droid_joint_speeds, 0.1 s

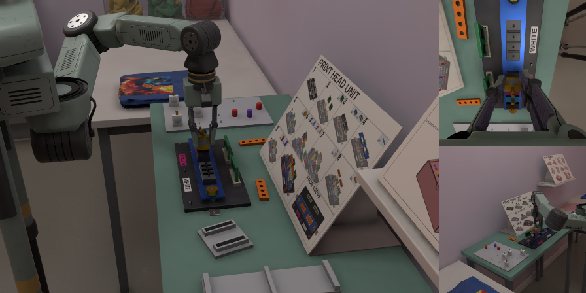R joints -75 108 68 131 62 94 44, 550 26 94, 0 0 -100, -97 24 0, 29. Torso joints 618. Base. Camera 182 -994 644, 33 82 -47, 93 -38 -1

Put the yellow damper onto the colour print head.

[-0.04, -0.03, 0.03, 0.05, 0.07, -0.06, -0.04, 0.83, 0.000, 0.000, 0.000, 0.00]
